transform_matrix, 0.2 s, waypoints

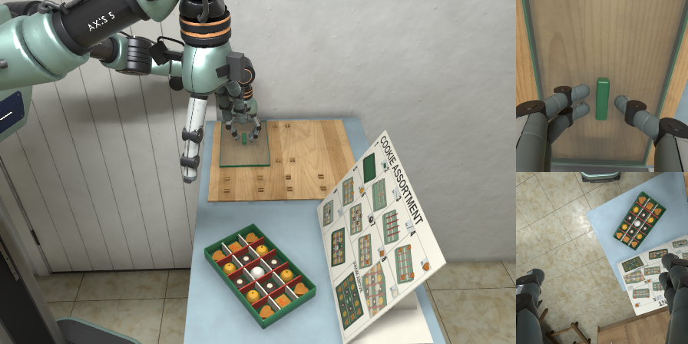R 624 -10 1379, 0 0 -100, 0 100 0, 126, tips 0 -75 146, 12 74 147, -12 74 147. L 383 678 888, 0 0 -100, -92 -38 0, 27, tips 0 23 145, 12 -22 147, -12 -22 146. Base. Camera 864 -478 1741, -27 73 -63, 94 35 0
right matrix: -1.000 0.000 -0.002 0.624 0.000 1.000 -0.002 -0.010 0.002 -0.002 -1.000 1.379; gripper: 0.126; thumb: 0.000 -0.075 0.146; index: 0.012 0.074 0.147; middle: -0.012 0.074 0.147
left matrix: 0.383 -0.924 -0.001 0.383 -0.924 -0.383 -0.004 0.678 0.003 0.002 -1.000 0.888; gripper: 0.027; thumb: 0.000 0.023 0.145; index: 0.012 -0.022 0.147; middle: -0.012 -0.022 0.146
base: 0.000 0.000 0.000

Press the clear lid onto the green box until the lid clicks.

right matrix: -1.000 0.000 -0.002 0.623 0.000 1.000 -0.002 -0.010 0.002 -0.002 -1.000 1.379
left matrix: 0.383 -0.924 -0.001 0.383 -0.924 -0.383 -0.002 0.678 0.001 0.001 -1.000 0.885; index: 0.012 -0.021 0.147; middle: -0.012 -0.022 0.147
